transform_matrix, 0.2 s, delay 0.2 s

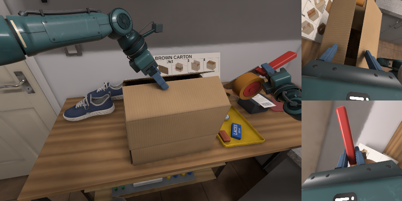R 527 -585 309, 95 -25 18, 0 -58 -82, 22. L 518 -138 320, 1 -58 -81, -100 -1 0, 85. Base. Head -12 38. Camera 113 -18 553, 77 -16 -62, -21 -98 0
right matrix: -0.310 -0.002 0.951 0.527 -0.776 -0.578 -0.254 -0.585 0.550 -0.816 0.177 0.309; gripper: 0.022
left matrix: 0.005 -1.000 0.005 0.518 -0.812 -0.007 -0.584 -0.138 0.584 -0.001 -0.812 0.320; gripper: 0.085
base: 0.000 0.000 0.000
head: -0.209 0.663

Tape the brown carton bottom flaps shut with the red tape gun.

right matrix: -0.310 0.001 0.951 0.529 -0.782 -0.568 -0.255 -0.560 0.540 -0.823 0.177 0.298; gripper: 0.000
left matrix: 0.003 -1.000 0.009 0.518 -0.814 -0.008 -0.581 -0.137 0.581 -0.005 -0.814 0.283; gripper: 0.072
head: -0.207 0.664
